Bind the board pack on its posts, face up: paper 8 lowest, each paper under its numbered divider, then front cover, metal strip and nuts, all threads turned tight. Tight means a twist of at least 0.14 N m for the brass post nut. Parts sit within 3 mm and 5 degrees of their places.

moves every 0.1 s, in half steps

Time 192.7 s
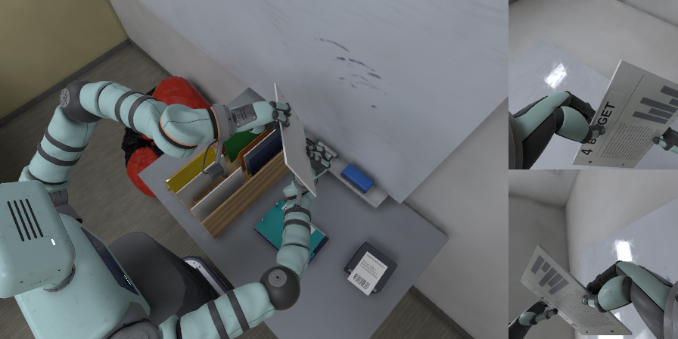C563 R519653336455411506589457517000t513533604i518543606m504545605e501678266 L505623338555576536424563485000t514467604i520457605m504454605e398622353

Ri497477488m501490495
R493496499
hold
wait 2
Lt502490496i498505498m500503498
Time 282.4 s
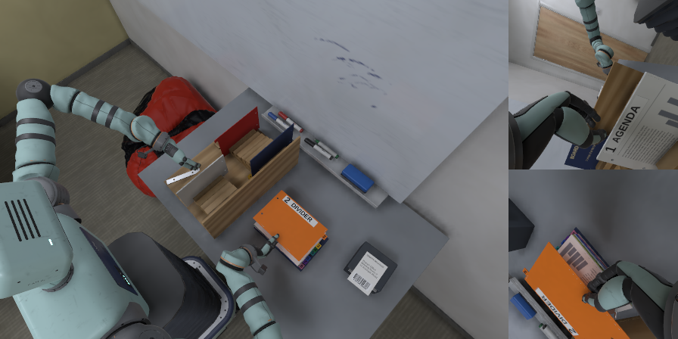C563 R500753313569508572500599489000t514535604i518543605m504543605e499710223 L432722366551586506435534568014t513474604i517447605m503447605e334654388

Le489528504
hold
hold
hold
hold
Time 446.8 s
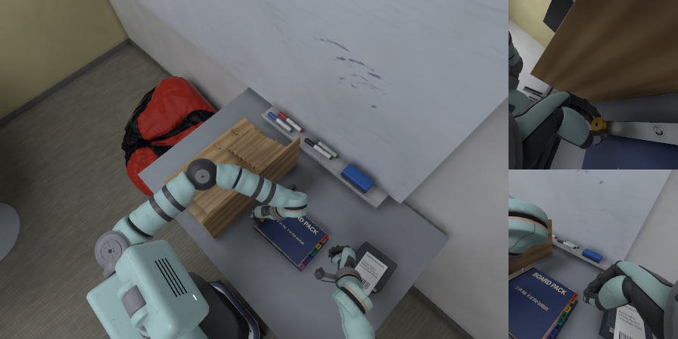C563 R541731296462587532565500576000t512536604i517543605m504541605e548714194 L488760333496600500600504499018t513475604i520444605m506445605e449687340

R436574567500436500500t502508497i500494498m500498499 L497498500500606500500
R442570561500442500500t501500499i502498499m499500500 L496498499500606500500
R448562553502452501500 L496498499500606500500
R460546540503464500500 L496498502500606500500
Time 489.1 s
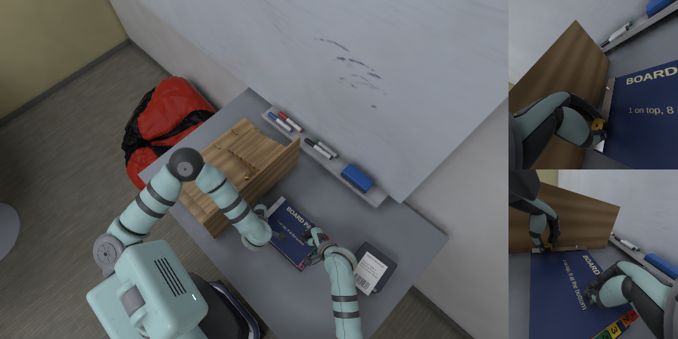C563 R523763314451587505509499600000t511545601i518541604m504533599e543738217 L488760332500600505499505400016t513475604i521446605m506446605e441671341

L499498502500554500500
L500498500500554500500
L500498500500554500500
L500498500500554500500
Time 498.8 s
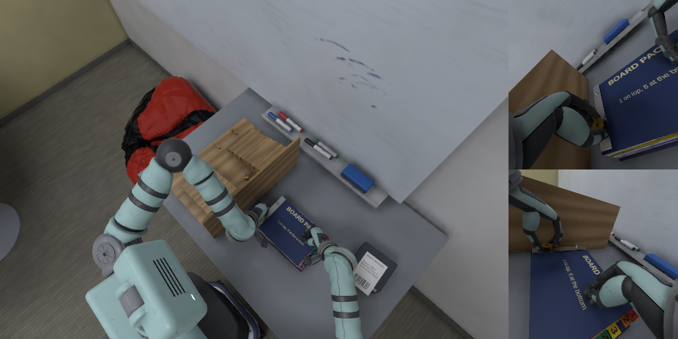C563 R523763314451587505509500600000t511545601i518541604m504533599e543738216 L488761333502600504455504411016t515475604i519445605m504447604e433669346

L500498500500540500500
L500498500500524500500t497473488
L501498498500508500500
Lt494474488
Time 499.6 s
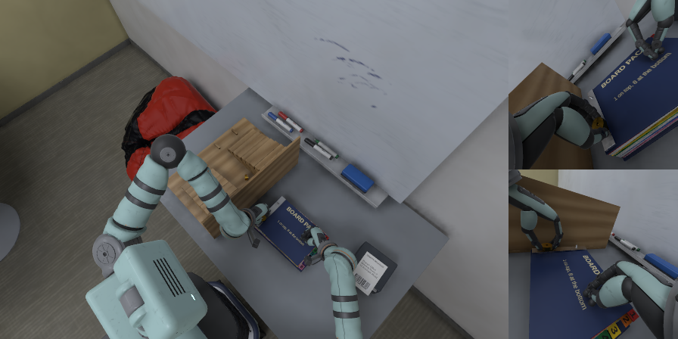C563 R523763314451587505509500600000t511545601i518541604m504533599e543738216 L488761333502600504440505420016t517475604i519445605m504447604e430669349

hold
Lt494477491i499513496m500508496
Lt497490497i500505498m500504498
L503496500t501500500i499500500m500499500
L503496500498504499500t501501500i499499500
Lt501501500i500498500m500498500
L500498500500500500500t500501500i500497500m500498500
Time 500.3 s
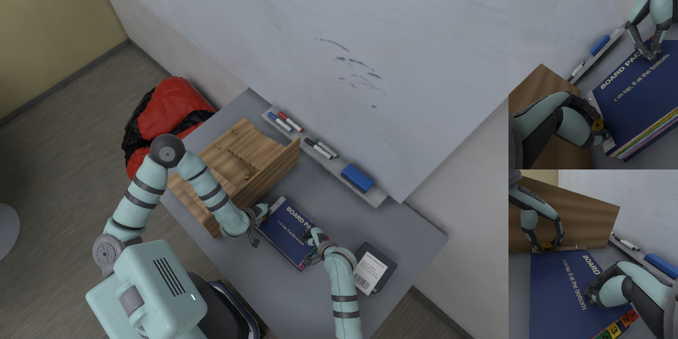C563 R523763314451587505509500600000t511545601i518541604m504533599e543738216 L488760333503600503439504421020t516477604i519443605m504446604e429669349

Lt500502499m500498500
Li500499500m500498500
Li500501500
Lt499501500m501499500
Lt498501501i501500500m501499501
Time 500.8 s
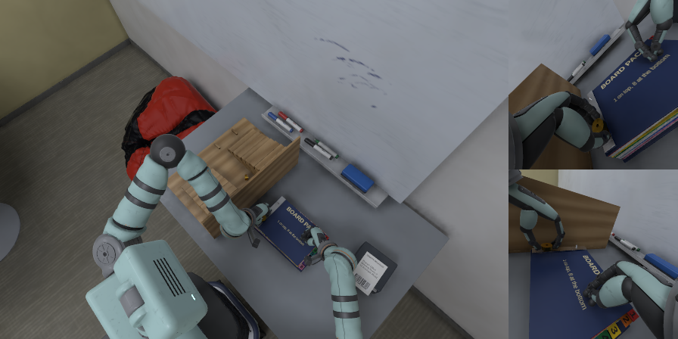C563 R523763314451587505509500600000t511545601i518541604m504533599e543738216 L488760333503600504439504421024t516479603i519442605m504443604e430669349

Lt497501501m501498501
hold
hold
L500492500t499504500i500496500m500496500
L500484500
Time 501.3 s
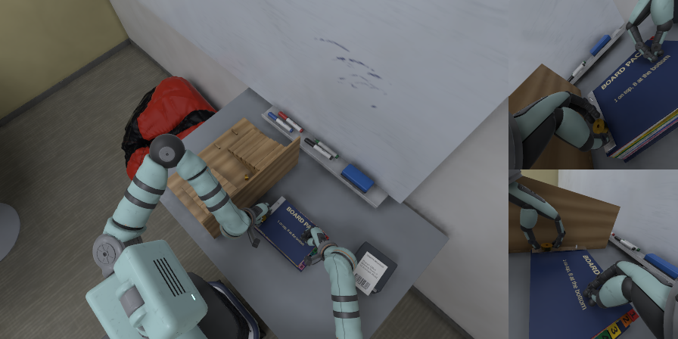C563 R523763314451587505509500600000t511545601i518541604m504533599e543738216 L488759333503600503439504421030t513482604i520439605m505439605e429668349

R497506497 L498470499i500496500
R497496497 L500456500
R497476497 L500444500500492500500
R500454494502504501500i498483491 L501434498500482500500
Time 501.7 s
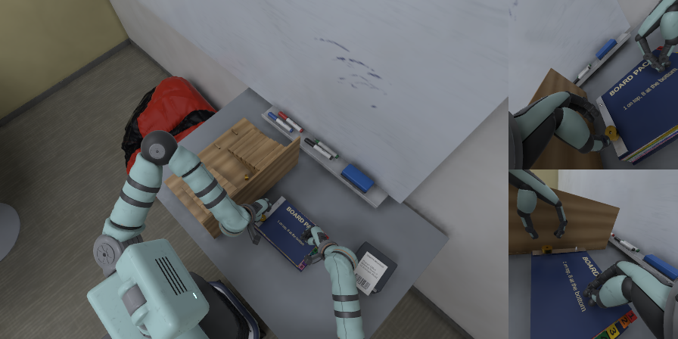C563 R523760314450587505509500600000t511545600i518541604m504533600e543736216 L489749333503600503443504418034t513484604i520437605m505437605e425663348

R512430484500514500500t504511494i499489494m500503502 L504430498500468500500
R526414467500528500500t502494501i500502499m499511504 L504434498500454500500
R545408446500548500500t502483504i500510501m499516505 L505436497500448500500
R562406429500566500500t502482504i501510501m499517506 L508436497502446501500
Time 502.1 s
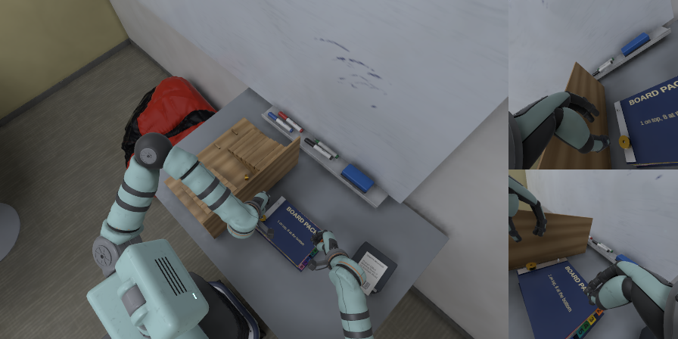C563 R532742305454587519537500593000t513543600i518547605m504536599e548725206 L490735333501600504474504403034t513484604i520437605m505437605e426655341

R568406422500574500500 L510436498502444501500
R570408420499576502500m500511504 L508436499500444500500
R571410422499578502500 L506438500500446500500
R570412423500578500500 L504440501500446500500
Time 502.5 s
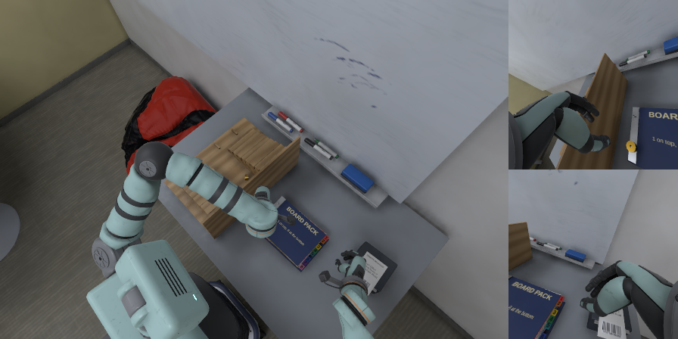C563 R546724291469587539578500562012t513527604i518552605m503551605e546703186 L492723332499600504512504401034t513484604i520437605m505437605e430650331

R566420425500576500500 L502444507500446500500
R562430429500570500500 L494454516499446502500
R549448447500554500500 L482474532497446503500
R532466467498534499500 L469490547497446503500
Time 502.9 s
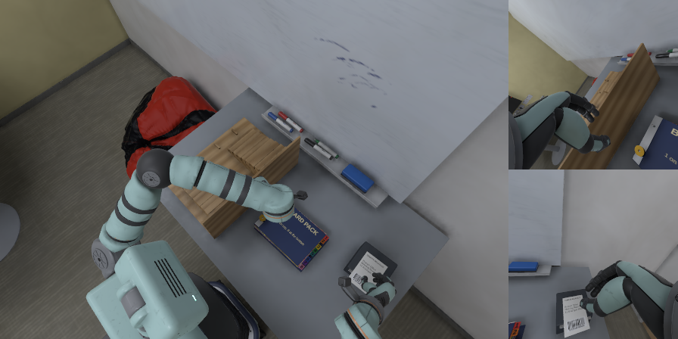C563 R561709275493586550599500513012t513527604i518552605m504552605e541690177 L490713337497600501556503417034t513484604i520437605m505437605e434648325

R513484485497516500500 L461500556495446503500
L457502558495446503500
R497496500500502500500 L457504558495446503500
R497496500 L457504558495446503500
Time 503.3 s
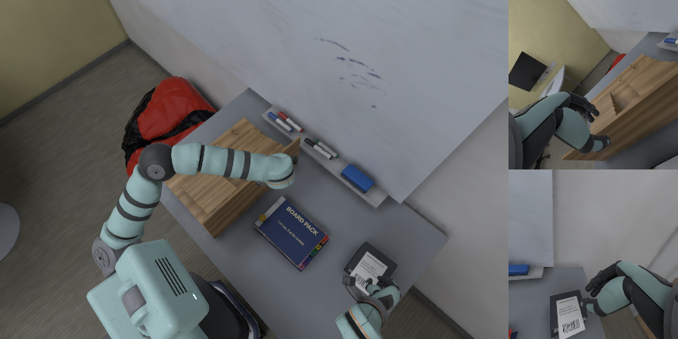C563 R563707274496586550600500508012t513527604i518552605m504552605e540689177 L482714350495600494585501447034t513484604i520437605m505437605e432651331

L457504555495446503500
L457504555495446503500
L457504558492446503500
L457504558493446505500
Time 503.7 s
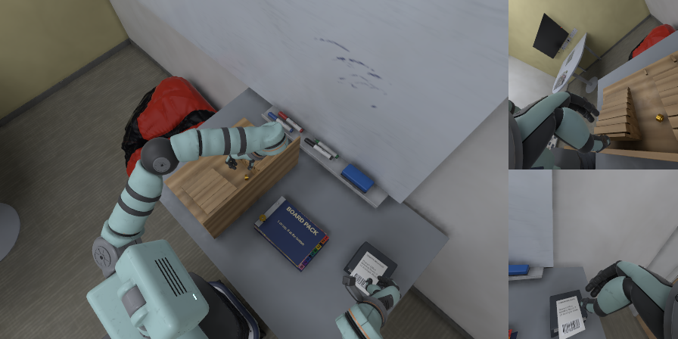C563 R563707274496586550600500508012t513527604i518552605m504552605e540689177 L473715363497599487599502487034t513484604i520437605m505437605e431655337

L457504555495446503500
L458504554495446503500e496536531
L466510545494446500500e494542537
L478516531495446496500e490542539
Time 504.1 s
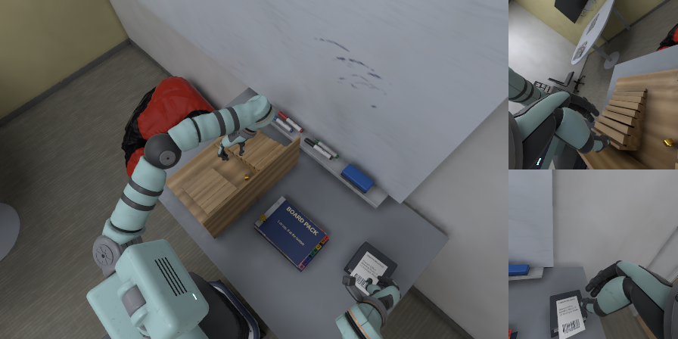C563 R563707274496586550600500508012t513527604i518552605m504552605e540689177 L466717373502598482596503529034t513484604i520437605m505437605e429662344

L488522516495448493500
L496526507495448490500
L499528502496446489500
L499528502496446489500
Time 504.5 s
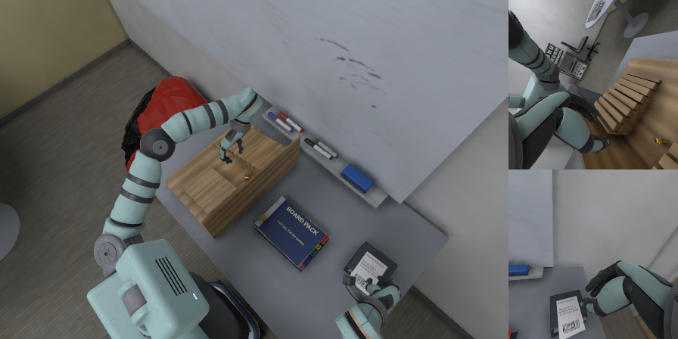C563 R563707274496586550600500509012t513527604i518552605m504552605e540689177 L466723375517597483576498565034t513484604i520437605m505437605e421669354

L500528503496446489500
L502528501496446489500
L501528498496446489500
L501528498496446489500
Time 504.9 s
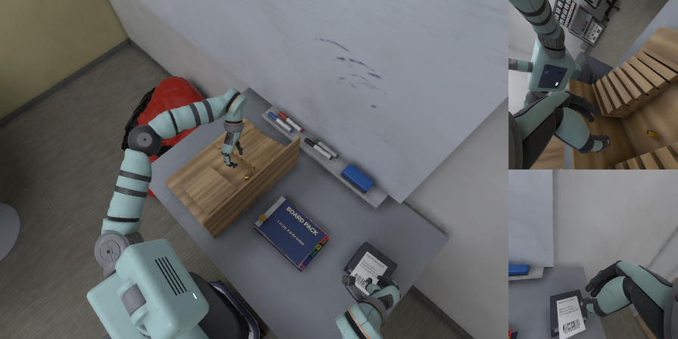C563 R563707274496586550600500509012t513527604i518552605m504552605e540689177 L467730376530595490543496590034t513484604i520437605m505437605e408676361

L503526500496446489500e446520516
L503526500498446487500e445512511
L503530500496448489500
L503536500496454489500
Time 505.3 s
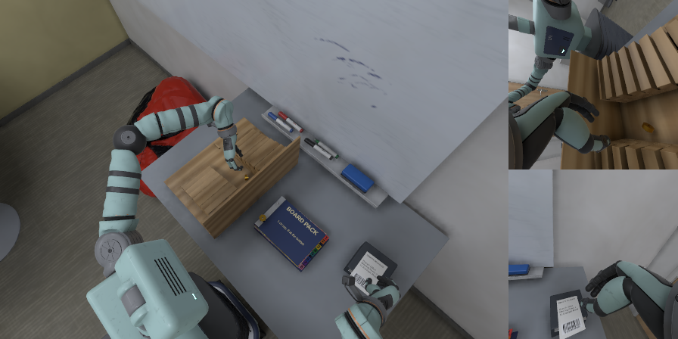C563 R562707274496586550600500509012t513527604i518552605m504552605e540690177 L469737377539592502504496600034t513484604i520437605m505437605e395679364

L502546501497468492500
L500558500498482496500
L498566499
L498568499
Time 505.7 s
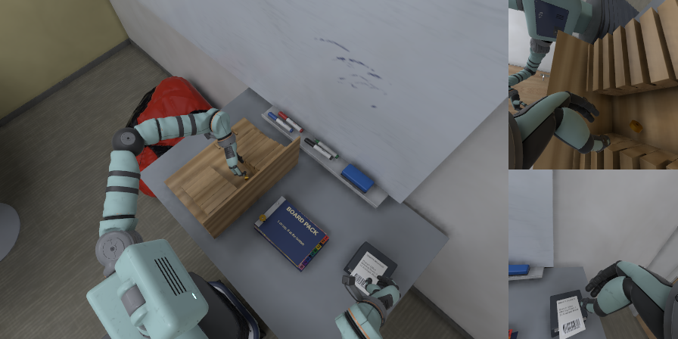C563 R563707274496586550600500509012t513527604i518552605m504552605e541690177 L469749378541591506492497600034t513484604i520437605m505437605e391685366

L500556500
L498538499
L498516496
hold
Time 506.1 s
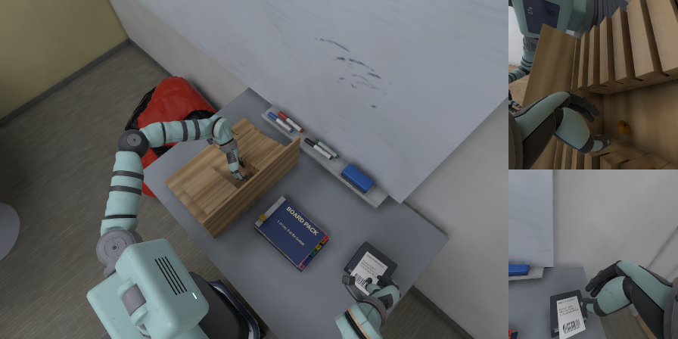C563 R563707274496586550600500509012t513527604i518552605m504552605e541690177 L470758378542591506492497600034t513484604i520437605m505437605e392689367

L498496499
hold
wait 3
L497496497
hold
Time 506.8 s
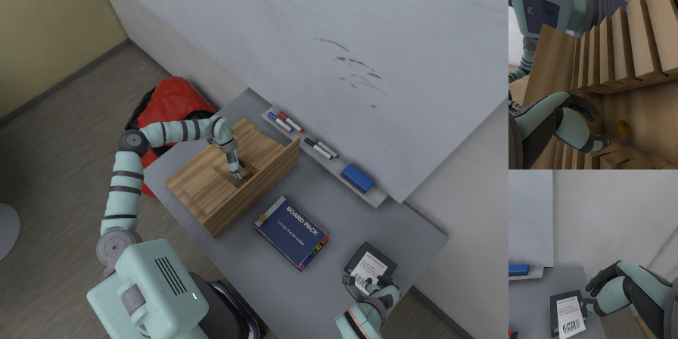C563 R563707274496586550600500509012t513527604i518552605m504552605e541690177 L469758378542591506492497600034t513484604i520437605m505437605e392689367

hold
hold
L498510499
L500524500
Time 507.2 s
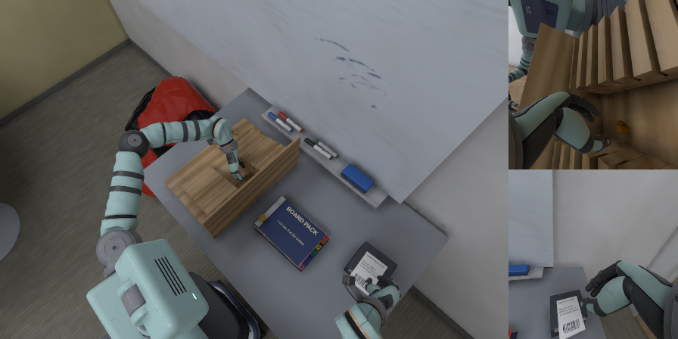C563 R563707274496586550600500508012t513527604i518552605m504552605e541690177 L470760378542591506492497600034t513484604i520437605m505437605e393690367

L502536501
L502544501
L502542501
L502534501
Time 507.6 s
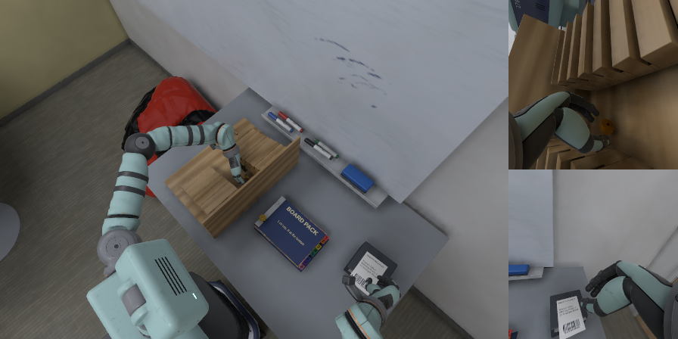C563 R563708274496586550600500508012t513527604i518552605m504552605e541690177 L470769378542591506492497600034t513484604i520437605m505437605e395695368

L500522500
L500514500
L500506500
hold
